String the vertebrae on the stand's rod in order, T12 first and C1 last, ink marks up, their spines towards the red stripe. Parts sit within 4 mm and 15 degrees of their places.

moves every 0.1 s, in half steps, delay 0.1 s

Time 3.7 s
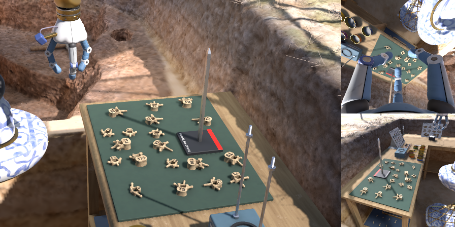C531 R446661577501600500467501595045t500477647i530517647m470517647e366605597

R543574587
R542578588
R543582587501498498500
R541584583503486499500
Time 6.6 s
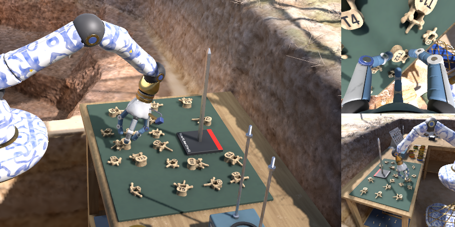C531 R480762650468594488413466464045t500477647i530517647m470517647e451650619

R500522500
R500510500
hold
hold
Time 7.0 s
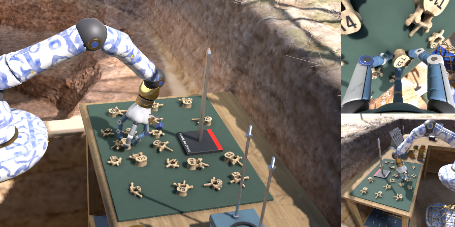C531 R480765650468594488413466463045t500477647i530517647m470517647e452652619

Rt500506500i495498500m505498500
R500500500
Rt500506500i495498500m505498500
Rt500506500i500499500m500499500
Rt500504498i495497498m505497498
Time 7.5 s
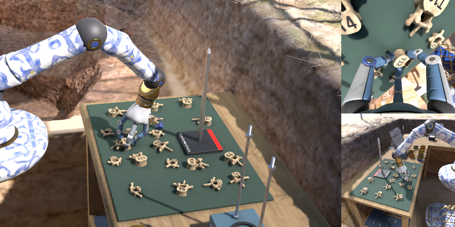C531 R480765650469594488413466463037t500483648i527516647m473516647e452652619

Rt500507496i489493496m511493496
Rt500510494i483490493m517490493
Ri483491493m517491493
Rm516493494
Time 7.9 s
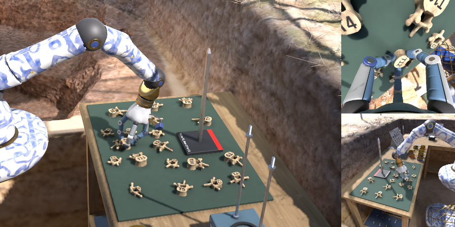C531 R480765650468594488413466463033t500485646i526514646m474514646e452652619

Ri484493494
Rm516493494
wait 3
R500482500
R500460500i483493493m517494493e493478486
R504432498500508500500e489468473
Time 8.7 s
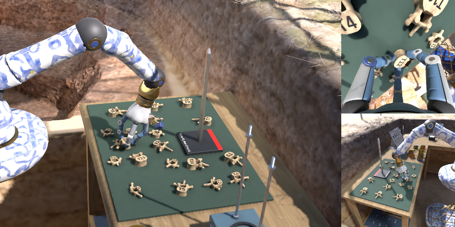C531 R481764650469594488413467463033t500485646i526514646m474514646e451651619

R509410494500518500500
R512400493500540500500i483494494m517494494
R513398492500562500500
R514404490501576503500
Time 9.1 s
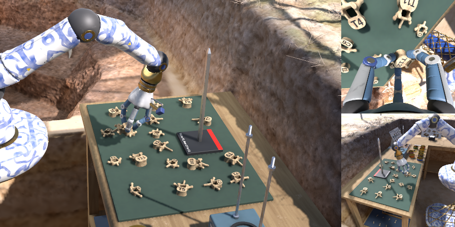C531 R483743649467594496407467484033t500485646i526514646m475514646e445639611

R513412492501584503500
R513416492501588503500
R511416491502588501500
R510414492500586500500
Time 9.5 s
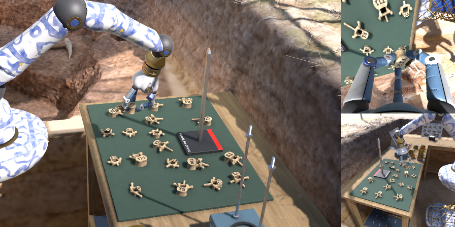C531 R486723648470594517416466542033t500485646i526514646m475514646e436627604

R510416492499586502500
R510416492501588503500
R512416493502588501500
R511416495500586500500t500508496i482495493
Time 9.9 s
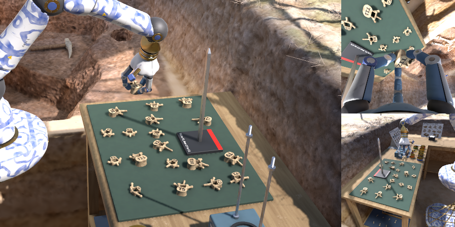C531 R489704646487594532460465585033t500485646i526514646m475514646e422616602

R508416498500586500500
R509416497500588500500
R511416498499588502500
R511416498499588502500m518495493
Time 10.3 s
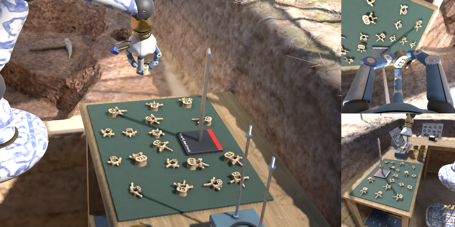C531 R491688646507594535513465593033t500486645i525515646m474514646e410611603

R513416499500586500500
R510418499500582500500
R511422502500576500500
R510428509500564500500
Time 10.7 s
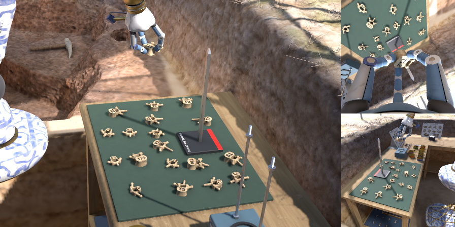C531 R494670645525594524566465567033t500486645i525515646m474515646e400607604

R512438515500548500500
R512458525500532500500
R513480531500520500500
R524496526501512498500t500507497m518495493
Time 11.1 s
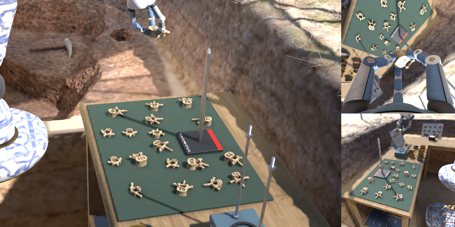C531 R497656649532594513587465536033t500486645i525515646m474515646e403609609

R535506516501508498500
R534510511
R527508506
R513502502
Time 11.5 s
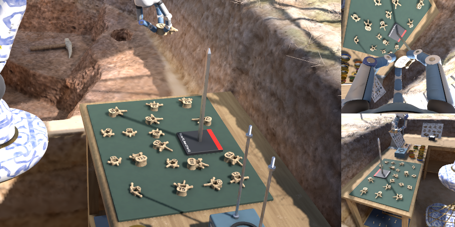C531 R503657653533594512588465531033t500486645i525515646m475515646e408611611

hold
hold
R500500500t500506498
hold
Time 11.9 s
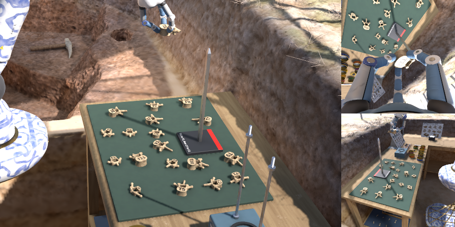C531 R504658653533594512588465531033t500486645i525515646m475515646e410612612

Rm519495493 B502500499
B509501498
B518502495
B526504493
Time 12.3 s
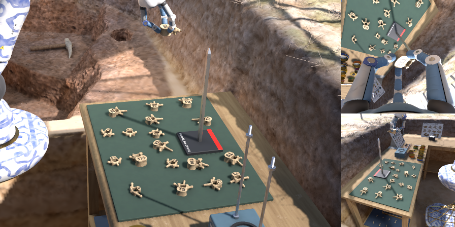C531 R507657653534593512588464531033t500486646i525515646m475515646e414612613

B532505491
Rt500505497 B536505490
B537504489
R501500498 B536504489
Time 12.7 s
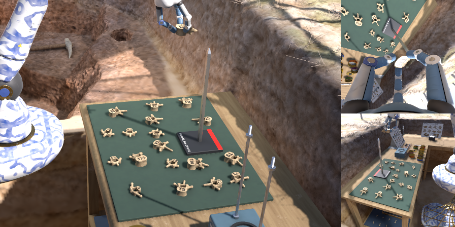C531 R519658656534594511589465529033t500486646i526515646m475515646e424612617

Rt500505498 B532504491
Ri481495493 B526504493
B518503495
Rm519496493 B509501497
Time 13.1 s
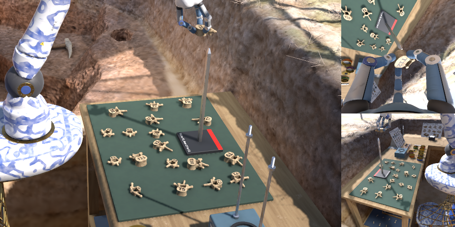C531 R534658657534594510590465526033t500485646i526515646m475515646e437612621

hold
hold
hold
hold
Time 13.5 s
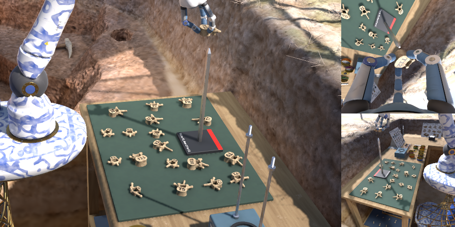C531 R536658657534594510590465526033t500486646i526515646m475515646e439612622

hold
hold
R496514499t500504498
R491528499
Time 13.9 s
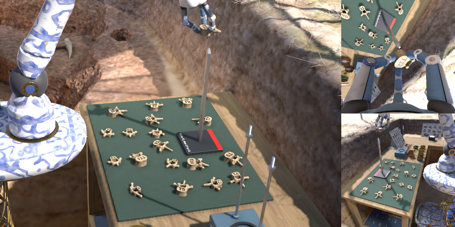C531 R536658657534594510590465526033t500486646i526515646m475515646e439612622

R491530499
R497526501
R509518501m519495493
R514510500
